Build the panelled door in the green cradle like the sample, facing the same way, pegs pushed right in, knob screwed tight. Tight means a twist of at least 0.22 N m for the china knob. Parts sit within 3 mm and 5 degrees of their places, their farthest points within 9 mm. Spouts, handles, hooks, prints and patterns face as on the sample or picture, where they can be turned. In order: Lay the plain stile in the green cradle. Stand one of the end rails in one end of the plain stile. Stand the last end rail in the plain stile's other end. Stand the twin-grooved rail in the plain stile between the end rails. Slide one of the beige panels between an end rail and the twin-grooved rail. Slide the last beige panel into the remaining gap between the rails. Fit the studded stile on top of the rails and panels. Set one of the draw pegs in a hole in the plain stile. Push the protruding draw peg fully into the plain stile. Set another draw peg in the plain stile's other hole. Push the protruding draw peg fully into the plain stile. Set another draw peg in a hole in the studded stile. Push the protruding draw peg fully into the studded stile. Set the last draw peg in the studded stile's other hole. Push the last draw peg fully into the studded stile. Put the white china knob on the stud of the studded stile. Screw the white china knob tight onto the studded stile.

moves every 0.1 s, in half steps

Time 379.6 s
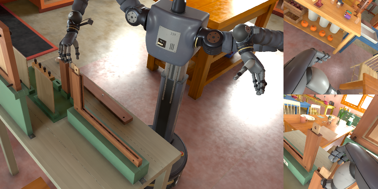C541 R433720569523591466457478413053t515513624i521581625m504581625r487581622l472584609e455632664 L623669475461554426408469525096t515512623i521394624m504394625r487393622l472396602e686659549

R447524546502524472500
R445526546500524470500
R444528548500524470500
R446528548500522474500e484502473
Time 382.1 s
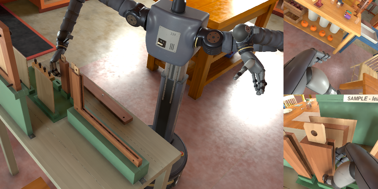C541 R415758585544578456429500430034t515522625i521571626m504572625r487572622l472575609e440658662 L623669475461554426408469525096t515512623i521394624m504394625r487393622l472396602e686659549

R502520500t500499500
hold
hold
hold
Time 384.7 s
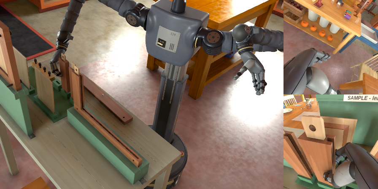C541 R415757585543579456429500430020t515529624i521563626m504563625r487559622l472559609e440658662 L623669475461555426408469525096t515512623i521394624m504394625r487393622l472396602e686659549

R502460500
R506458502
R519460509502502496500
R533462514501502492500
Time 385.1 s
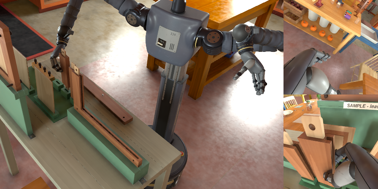C541 R417749586544578456428501430020t516529624i521563626m504563625r487558622l472559609e443649661 L623669475461555426408469525096t515512623i521394624m504394625r487393622l472396602e686659549

R554466520499502490500
R574468522499502488500
R588466517501502484500
R593466509501504482500
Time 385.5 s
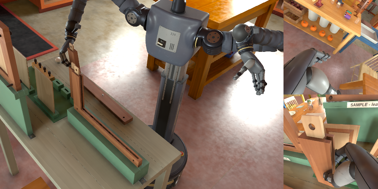C541 R431742590549574455427507432020t516529624i520563626m504563625r487558622l472559609e449639663 L623669475461554426408469525096t515512623i521394624m504394625r487393622l472396602e686659549

R592464493500504480500
R589462477498504480500e526464498
R581462462501502482500
R574462446501502484500
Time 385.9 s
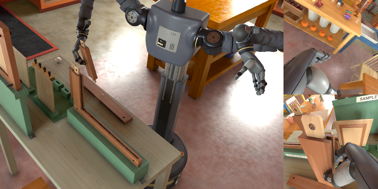C541 R450734586558567453427517434020t516529624i520563626m504563625r487558622l472559609e455632664 L623669475461554426408469525096t515512623i521394624m504394625r487393622l472396602e686659549

R565462433499502486500
R558462425499502488500
R550466418499502490500t500521493
R546470414499502490500
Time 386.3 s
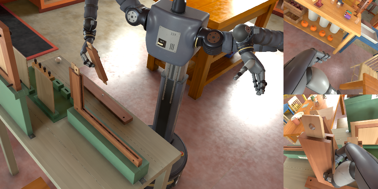C541 R462727572562562453427523435019t516529624i520563626m504563625r487558622l472559609e453639669 L623669475461554426408469525096t515512623i521394624m504394625r487393622l472396602e686659549

R543472408499500492500
R537472407500500496500
R527476412500502498500
R522480420500504498500e459686437
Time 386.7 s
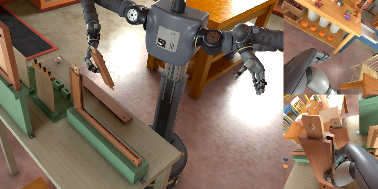C541 R471720553565559452428526435019t515529624i520563626m504563625r487558622l472559609e440676668 L623669475461554426408469525096t515512623i521394624m504394625r487393622l472396602e686659549

R524482420e473670408
R529482410e482644373
R533482401
R532484397500498502500
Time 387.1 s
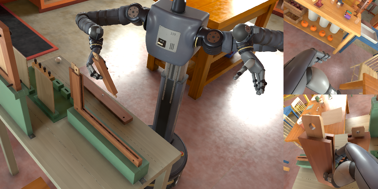C541 R477716533565559451428527436019t515529624i520563626m504563625r487558622l472559609e436707643 L623669475461554426408469525096t515512623i521394624m504394625r487393622l472396602e686660549

R532486399500498504500
R532488399498500506500
R533488401498500506500
R533490401499498508500
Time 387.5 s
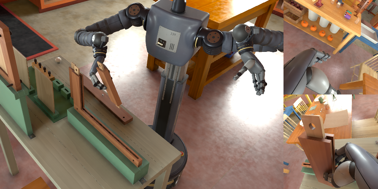C541 R483713511563561452427524436019t515529624i520563626m504563625r487558622l472559609e439716615 L623669475461555426408469525096t515512623i521394624m504394625r487393622l472396602e686660549

R533494401499498508500
R535498401499498510500
R539500403499498512500
R543504404499498512500e543482408
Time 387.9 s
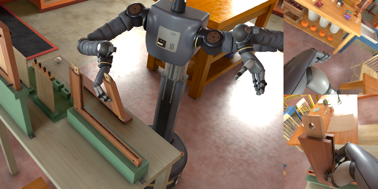C541 R490713492560565453427519434019t515529624i520563626m504563625r487558622l472559609e447715592 L623669475461555426408469525096t515512623i521394624m504394625r487393622l472396602e686660549

R547508408499498514500e546480414
R551514412499498516500t499521493i500487496e552482420
R558520417499498516500e558486425
R564526425497496518500e563490433
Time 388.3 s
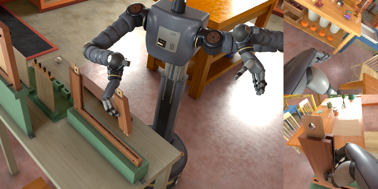C541 R500715473553572455427512433019t515529624i521563626m504563625r487558622l472559609e458711575 L623669475461555426408469525096t515512623i521394624m504394625r487393622l472396602e686660549

R567532435497496518500e562492443
R562536449499498516500
R549540464499498512500
R535538479499498508500
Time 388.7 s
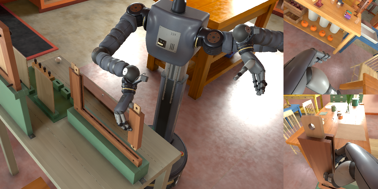C541 R515723459544578456428502430019t515529624i521563626m504563625r487559622l472559609e471710564 L623669475461555426408469525096t515512623i521394624m504394625r487393622l472396602e686660549

R519530490
R508522497
R500512500r501494497
hold
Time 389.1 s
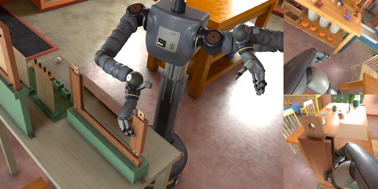C541 R517728457543579456429500430019t515529624i521563626m504563625r487559622l472559609e473712563 L623669475461555426408469525096t515512623i521394624m504394625r487393622l472396602e686660549

hold
hold
Rm501496499r500495498
hold
hold
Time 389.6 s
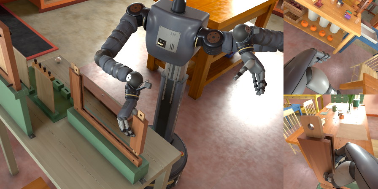C541 R517729457543579456428500430020t515529624i521563626m504563625r487559622l472559609e473712563 L623669475461554426408469525096t515512623i521394624m504394625r487393622l472396602e686660549

R498498502
hold
hold
hold
R502504504494498500500
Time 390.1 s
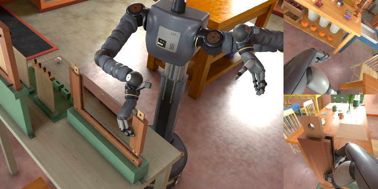C541 R517729457543579456428500430020t515529624i521563626m505563625r487559622l472559609e473712564 L623669475461554426408469525096t515512623i521394624m504394625r487393622l472396602e686660549

R504508506488498501500
R504510506490498501500
R502506504
R500504502498500498500
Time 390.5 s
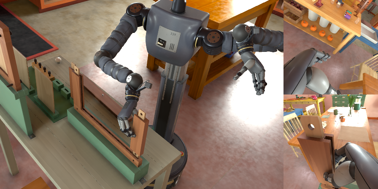C541 R518730458544576452429496429020t515529624i521563626m505563625r487559622l472559609e472715566 L623669475461554426408469525096t515512623i521394624m504394625r487393622l472396602e686660549

hold
hold
hold
R498500502
R498504500
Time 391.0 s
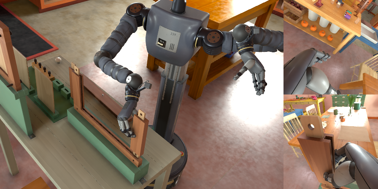C541 R518731458544575451429496429020t515529624i521563626m505563625r487559622l472559609e472716566 L623669475461555426408469525096t515512623i521394624m504394625r487393622l472396602e686660549

R500506500
R502508500
R500508502
R500508502
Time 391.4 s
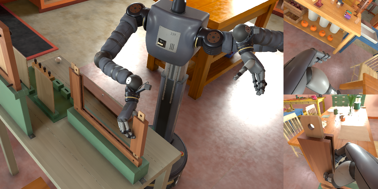C541 R518732458544576452429496429019t515529624i521563626m505563625r487559622l472559609e472717566 L623669475461555426408469525096t515512623i521394624m504394625r487393622l472396602e686660549

R498506502
R500506500
hold
hold
hold
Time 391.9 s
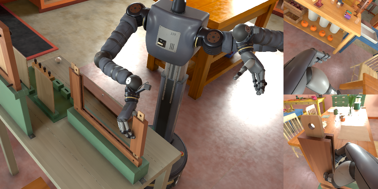C541 R517733458544575451429496429019t515529624i521563626m505563625r487559622l472559609e472717567 L623669475461554426408469525096t515512623i521394624m504394625r487393622l472396602e686660549

R500504500t501530488i499482494m500493497r501493497
Rt502534486i499480493m500492497
R500506498t502535485i499479492m500491497
R500510498i499478492
R500516500
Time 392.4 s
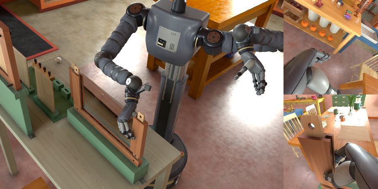C541 R517733458544575451429496429019t515529624i520563626m504563625r487558622l472559609e473717567 L623669475461554426408469525096t515512623i521394624m504394625r487393622l472396602e686660549

R500522500e498502502
R498526500
R498526500
R500528500
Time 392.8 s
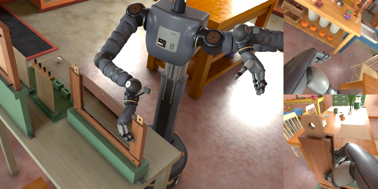C541 R517738458544575451429496429019t515530624i520563626m504563625r487558622l472559609e472718567 L623669475461554426408469525096t515512623i521394624m504394625r487393622l472396602e686660549

R500530500
R502528500
R500526500
R500528500
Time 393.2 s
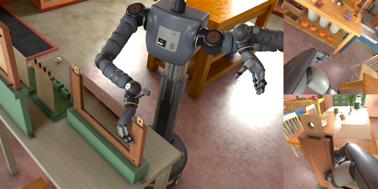C541 R517741458544575450430495429018t516530624i520563626m504563625r487558621l472559609e473720568 L623669475461554426408469525096t515512623i521394624m504394625r487393622l472396602e686660549

R500530498504500502500
R500522498
R500514498t503536484i500477491m500490496r501496499
R498508498
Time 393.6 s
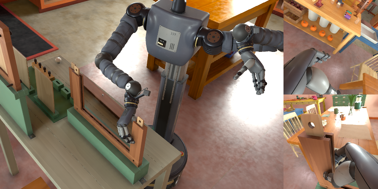C541 R517741458544575451430495429018t516530624i521563626m504563625r487558622l472559609e473720568 L623669475461554426408469525096t515512623i521394624m504394625r487393622l472396602e686660549

R500502498
R500500498
hold
Rr501495498
hold
Rt502528489i498483494m500493497r500496498
Rt500510497i499494498m500497499r500499500
Rt500499500i500501500m500501500r500501500l500501500
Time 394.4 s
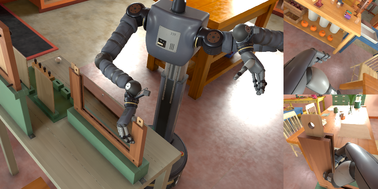C541 R517740458544576452430496429019t516529624i521563626m504563625r487558622l472559609e473720568 L623669475461554426408469525096t515512623i521394624m504394625r487393622l472396602e686660549

Rt500498500i501502500m500502500r500503500l500503500
Rt500497500i501503500m500503500r500504500l500504500
R500502500t500497500i500504500m500504500r500505500l500505500
Rt499490500i500511499m500511500r500510500l501512500
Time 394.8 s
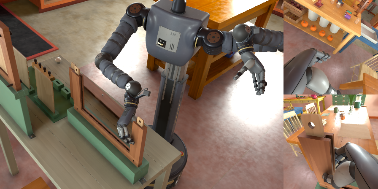C541 R517741458544576452430496429025t516526624i522566626m504566626r488562622l472562609e473720568 L623669475461554426408469525096t515512623i521394624m504394625r487393622l472396602e686660549

R500500500t499487500i499515499m500514500r500515500l500517500
Ri499511499
Rr500511500l500510500
hold
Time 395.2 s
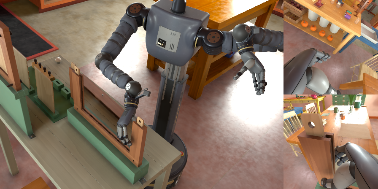C541 R517741458544576452430496429052t515513624i521581625m504580626r488578622l472580609e473720568 L623669475461554426408469525096t515512623i521394624m504394625r487393622l472396602e686660549

Rl500503500
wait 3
Rt500501500
R498498502
R492492507
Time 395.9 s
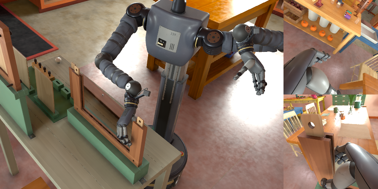C541 R517741458544576452430496429053t515513624i521581625m504580626r487581622l472583609e473720568 L623669475461554426408469525096t515512623i521394624m504394625r487393622l472396602e686660549

R487484513
R482476523
R473470534498498500500e460492523
R468468549492494503500e447496540
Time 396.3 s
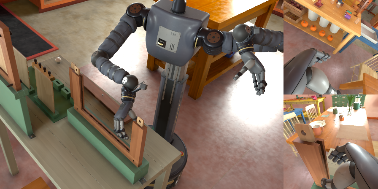C541 R513735464544575451430494429052t515513624i521581625m504580626r487581622l472583609e468719571 L623669475461554426408469525096t515512623i521394624m504394625r487393622l472396602e686660549

R465470563488490505500e438502557
R462472579484488505500
R459472587480484504500
R455466588478480506500
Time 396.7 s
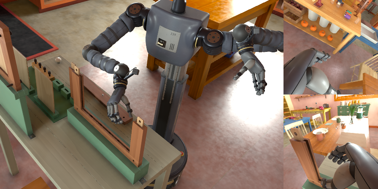C541 R506730478546571447436484424052t515513624i521581625m504580626r487581622l472583609e454721587 L623669475461554426408469525096t515512623i521394624m504394625r487393622l472396602e686660549

R450460586476480506500e430486606
R446452578476480506500
R443446571478482506500
R438436561480484506500
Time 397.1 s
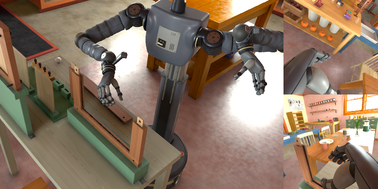C541 R494719495550564442448468420052t515513624i521581625m504580626r487581622l472583609e441716608 L623669475461554426408469525096t515512623i521394624m504394625r487393622l472396602e686660549

R436434553482484505500
R433430547484486503500
R431430543488490503500e469420573
R427432540492494503500e475416570
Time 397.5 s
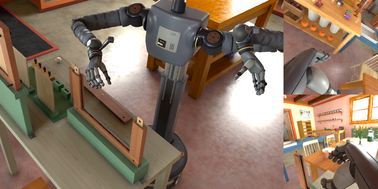C541 R479703506553559440458457420052t515513624i521581625m504580626r487581622l472583609e433702626 L623669475461554426408469525096t515512623i521394624m504394625r487393622l472396602e686660549

R425434540496496500500
R423442544500500500500
R419452548506504500500
R420468554512508497500
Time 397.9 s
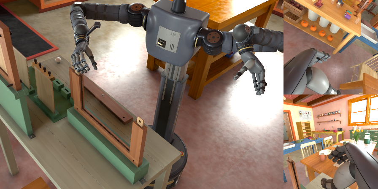C541 R462692516553560440457458420052t515513624i521581625m504580626r487581622l472583609e431687640 L623669475461554426408469525096t515512623i521394624m504394625r487393622l472396602e686660549

R422484560516510495500
R427504568520514494500
R433520571522516494500
R444536575522516494500
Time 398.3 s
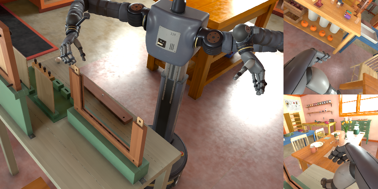C541 R448693529549565443448470420052t515513624i521581625m504581626r487581622l472583609e434683655 L623669475461554426408469525096t515512623i521394624m504394625r487393622l472396602e686660549

R450548576522514496500
R456556576520514496500
R462562575520514494500
R468568575520514494500
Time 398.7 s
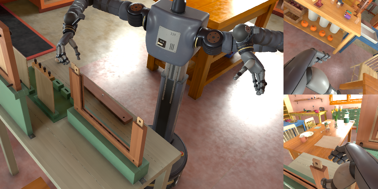C541 R437706547546572448438485423052t515513624i521581625m504581626r487581622l472583609e440679669 L623669475461554426408469525096t515512623i521394624m504394625r487393622l472396602e686660549

R469570573518512497500
R473572572516512497500
R475572572516510497500
R481566564514510497500e525490532
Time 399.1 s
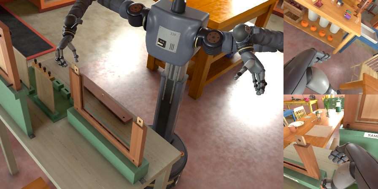C541 R432721563544577453431495428052t515513624i521581625m504581626r487581622l472583609e447675679 L623669475461555426408469525096t515512623i521394624m504394625r487393622l472396602e686660549

R484556553510508497500
R489540537508506499500
R492528525
R497512512
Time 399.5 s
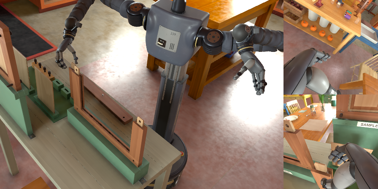C541 R430729570542579455428499430052t515513624i521581625m504581626r487581622l472583609e450674683 L623669475461554426408469525096t515512623i521394624m504394625r487393622l472396602e686660549

R498504504502500500500
hold
hold
hold
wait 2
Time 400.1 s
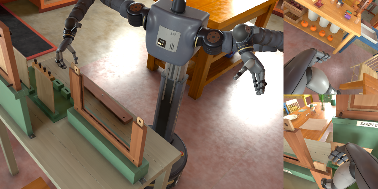C541 R429729570542579456428499430052t515513624i521581625m504581626r487581622l472583609e450674683 L623669475461554426408469525096t515512623i521394624m504394625r487393622l472396602e686660549

R502500498
hold
hold
hold
R500512500t500505500i500495500m500495500r500495500l500496500
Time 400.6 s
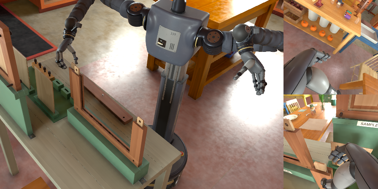C541 R430729570542579456428499430052t515513624i521581625m504581626r487581622l472583609e450674683 L623669475461554426408469525096t515512623i521394624m504394625r487393622l472396602e686660549

R502528500
R502544500t500505500i500495500m500495500r500495500l500496500
R502554498t500504500i500495500m500495500r500495500l500496500
R504562498t500504500i500495500l500496500
